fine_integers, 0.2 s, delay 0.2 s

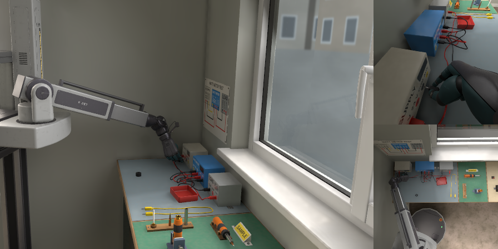R 630 442 35, 45 43 -79, 25 -90 -35, 0, tips 15 37 122, 16 60 122, 7 33 71, -8 29 64, -17 31 57. Base. Camera 857 -1565 678, -10 97 -22, 99 11 4
63045,44200,3524,-26237,-2142,-7084,0,1546,3722,12244,1609,5977,12180,666,3286,7107,-758,2891,6394,-1687,3122,5658,0,0,0

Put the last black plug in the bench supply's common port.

63567,44376,3594,-26237,-2133,-7086,53,1806,4551,11955,1659,5380,12066,667,3288,7123,-788,2919,6303,-1621,3101,5761,-5,2,3
